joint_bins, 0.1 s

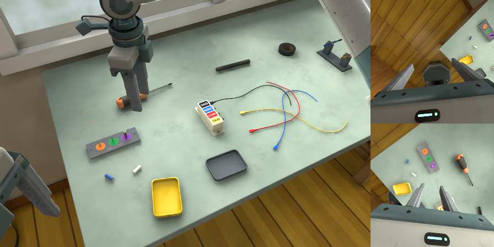R joints -43 134 31 94 -58 71 -155, 605 -421 171, -2 0 -100, 0 -100 0, 50. L joints 112 12 -90 79 110 -98 69, 620 -5 281, 0 0 -100, 0 -100 0, 128. Torso joints 627. Camera 392 57 668, 13 -64 -76, -98 -19 -1

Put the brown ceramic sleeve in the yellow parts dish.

117 133 130 119 129 123 125 100 128 128 128 128 128 128 128 255 128
